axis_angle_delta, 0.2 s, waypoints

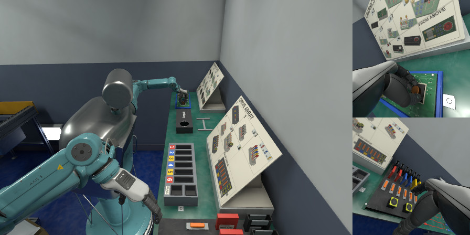R 339 -419 241, 0 0 -100, 94 -35 0, 96, tips 15 -12 123, 21 106 124, 4 106 125. L 463 662 35, 1 -2 -100, -70 -72 1, 19, tips 15 -24 124, 24 -59 126, 6 -58 126. Base. Camera 463 -702 701, -4 86 -52, 100 3 -3

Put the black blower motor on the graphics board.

right position: 0.0 0.0 0.0; rotation: 0.99 0.11 -0.04 0.2; thumb: 0.0 0.0 0.0; index: 0.0 0.0 0.0
left position: 0.1 -0.1 3.3; rotation: -0.49 0.85 -0.21 0.1; gripper: 3.3; thumb: 0.0 0.7 0.0; index: 0.0 -1.3 0.0; middle: 0.0 -1.4 0.0
base: 0.0 0.0 0.0
